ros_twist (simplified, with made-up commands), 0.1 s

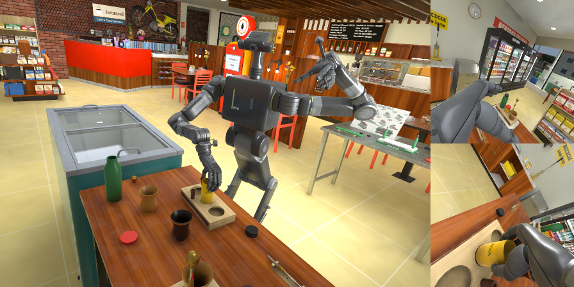R 434 115 113, 27 0 -96, -1 100 0, 48, tips 15 15 124, 21 78 125, 3 78 125, -12 72 122, -28 73 110. L 267 376 605, 79 -37 -48, -52 -83 -22, 96, tips 15 12 123, 21 -106 124, 4 -106 125, -13 -107 122, -28 -104 102. Base. Camera 1168 692 703, -73 -56 -38, -64 76 10

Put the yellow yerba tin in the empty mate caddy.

right_twist: {linear: {x: 0.005, y: -0.004, z: -0.023}, angular: {x: 0.00, y: 0.00, z: 0.00}}
right_gripper: {position: 0.033}
right_thumb: {thumb_x: 0.000, thumb_y: 0.000, thumb_z: 0.000}
right_index: {index_x: 0.000, index_y: 0.000, index_z: 0.000}
right_middle: {middle_x: 0.000, middle_y: 0.000, middle_z: 0.000}
right_ring: {ring_x: 0.000, ring_y: 0.000, ring_z: 0.000}
right_little: {little_x: 0.000, little_y: 0.000, little_z: 0.000}
left_twist: {linear: {x: 0.000, y: 0.000, z: 0.000}, angular: {x: 0.00, y: 0.00, z: 0.00}}
left_gripper: {position: 0.096}
left_thumb: {thumb_x: 0.000, thumb_y: 0.000, thumb_z: 0.000}
left_index: {index_x: 0.000, index_y: 0.000, index_z: 0.000}
left_middle: {middle_x: 0.000, middle_y: 0.000, middle_z: 0.000}
left_ring: {ring_x: 0.000, ring_y: 0.000, ring_z: 0.000}
left_little: {little_x: 0.000, little_y: 0.000, little_z: 0.000}
cmd_vel: {linear: {x: 0.000, y: 0.000}, angular: {z: 0.00}}
